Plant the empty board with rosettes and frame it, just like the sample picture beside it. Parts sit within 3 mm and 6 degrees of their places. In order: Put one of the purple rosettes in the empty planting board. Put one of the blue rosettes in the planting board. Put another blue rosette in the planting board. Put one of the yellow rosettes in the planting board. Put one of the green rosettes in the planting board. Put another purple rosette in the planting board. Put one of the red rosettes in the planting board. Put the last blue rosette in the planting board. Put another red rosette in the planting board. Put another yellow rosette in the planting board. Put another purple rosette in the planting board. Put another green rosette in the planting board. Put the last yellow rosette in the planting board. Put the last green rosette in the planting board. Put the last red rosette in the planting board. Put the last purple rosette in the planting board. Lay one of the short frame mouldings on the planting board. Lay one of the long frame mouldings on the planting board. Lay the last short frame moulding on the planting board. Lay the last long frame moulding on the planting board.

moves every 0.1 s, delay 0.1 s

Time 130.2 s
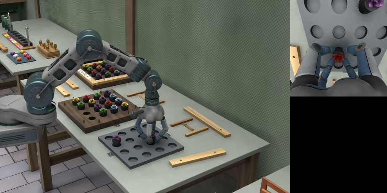C525 R513716604500600500519500598039t500471658i531500657m500529657r471500658e453611596

Rt500501500i496500501m500499500r505500500
Rt500502499i499500500m500498499r502500499
R500499500t500505498i495500498m500493497r506500497
R500496500t500508497i491500496m500488495r510500495
R500483500m500489496
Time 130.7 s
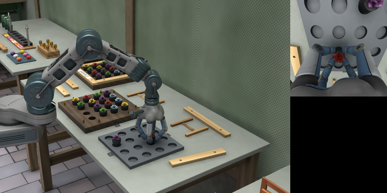C525 R513716604500600500519500598034t500474658i528500658m500527658r474500658e452611596

R497471502
R489463509
R479463517
R469473526
R462486531
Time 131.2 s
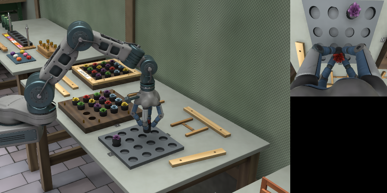C525 R507700609501600500519500598033t500474658i527500657m500526657r475500657e444604596

R459495534
R458499534
R458500534
R458500534
R458500534
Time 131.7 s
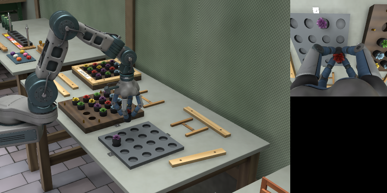C525 R485698626501600500519500598033t500474658i527500657m500526657r475500657e429595601

R458500534
R459500534
R459500534
R459500534
R458500534
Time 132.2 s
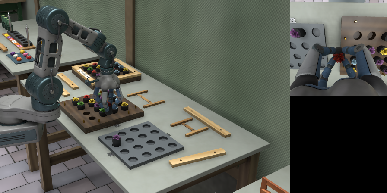C525 R462698644501600500519500598033t500474658i527500657m500526657r475500657e418591605

R458500534
R459501533
R461508532
R465516529
R476522520
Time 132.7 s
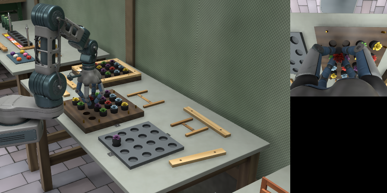C525 R440700661501600500519500598033t500474658i527500657m500526657r475500657e413590610

R489523509e507505517
R497515502
hold
hold
hold
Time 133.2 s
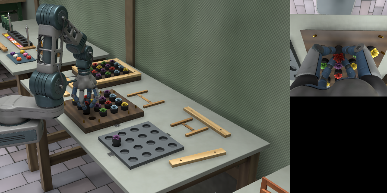C525 R436708665501600500519500598033t500474658i527500657m500526657r475500657e415592618

hold
hold
R500509500
R500517499
R500519500
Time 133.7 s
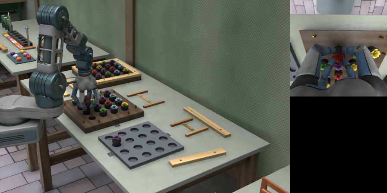C525 R436710665500600500519500598033t500474658i527500657m500526657r475500657e415592619

R500515500i491500496r508500497
R500508500
R501503500
hold
hold
R500500500
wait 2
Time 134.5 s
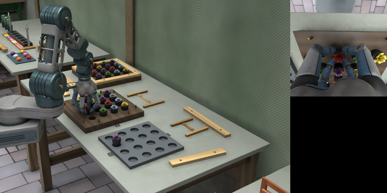C525 R436715665500600500519500598033t500475658i527500657m500526657r475500657e417593624

hold
R500500500
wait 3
Rt500504499i494500498m500493498r506500498
R500501500t500501499i498500499m500498499r502500499
R501501500t500499500i501500500m500501500r499500500
Rt500497500i503500500m500503500r497500500
Rt500494500i505500500m500505500r494500500
R500501500t500488500i512500500m500511500r489500500
Rt500491500i509500500m500508500r491500500
Rt500495500i504500500
hold
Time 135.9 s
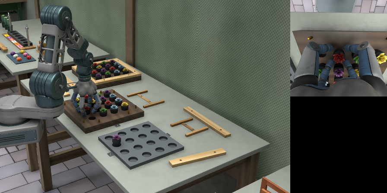C525 R436716665500600500519500598055t500463658i538500657m500536658r464500658e417593624

hold
R500496500
R501480499
R504466494
R512467479
R521476465
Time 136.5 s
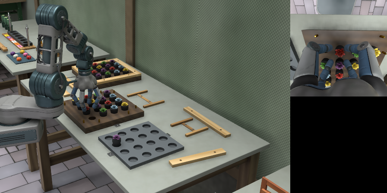C525 R437706663501600500519499598056t500463658i537500657m500537658r463500658e415591617

R527488456
R528496452
R529500451
R529500451
R529500452
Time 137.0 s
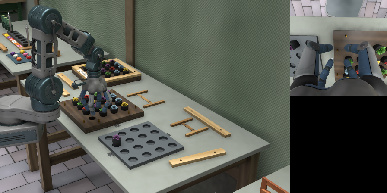C525 R452702639500600501519499598056t500463658i537500657m500537658r463500658e412590601

R529500452
R529500452
R528500452
R528501452
R528502454
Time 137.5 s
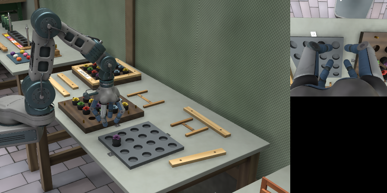C525 R467702614500600501519499598056t500463658i537500657m500537658r463500658e415591592

R523507463
R516510474
R508507487
hold
hold
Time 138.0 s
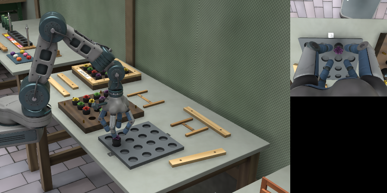C525 R476705599500600500519500598056t500463658i537500657m500537658r463500658e422593588

hold
R500503500t500502500m500498500r502500500
R500515500t500506500i496500501m500494500r505500500
R500527500r505500500
R500528501t500506500i496500500m500494500r505500500
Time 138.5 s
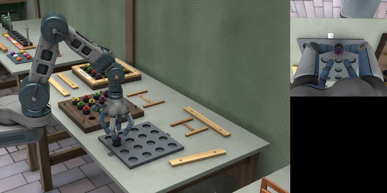C525 R476709599500600500519500598049t500466658i535500658m500534658r466500658e423594588

R500520501t500506500i494500500m500494500r505500500
R500510500t500506500i494500500m500494500r505500500
Rt500506500m500494500r505500500
Rt500506500i494500500m500494500r505500500
Rt500500499i494500500m500499500r505500500
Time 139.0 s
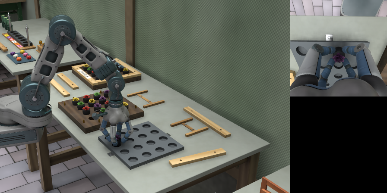C525 R476716599500600500519500598035t500474658i528500658m500527658r473500658e430597590

Rt500500499i499500499r502500500
Rt500505498i495500498m500492497r505500498
R500499500t500509497i490500495m500487495r509500496
R500495500t500509497
R500484501r509500496
R499472503i490500496
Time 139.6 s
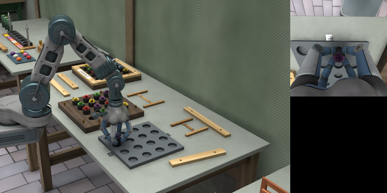C525 R476715599500600500519500598033t500475658i527500658m500527658r475500658e429596590

R493464511
R487463522
R480473534e475493503
R476486541
R474495544
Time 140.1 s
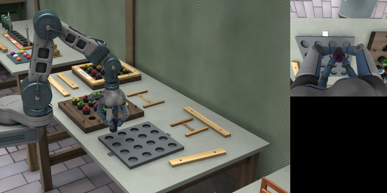C525 R471699608501600500519500598033t500475658i527500658m500527658r475500657e415591589

R473499545
R473500545
R473500545
R474500546
R474502545
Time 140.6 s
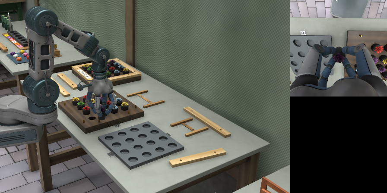C525 R456698631501600500519500598033t500475658i527500658m500527658r475500657e410590595

R475509542
R478517538
R485522525
R493522512e512506516
R498513503
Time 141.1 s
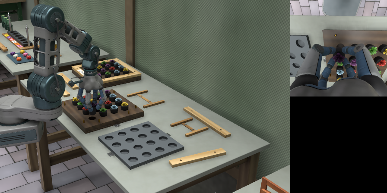C525 R444704651501600499519500598033t500475658i527500658m500527658r475500657e414590608

R500504499
R500500500
hold
hold
hold
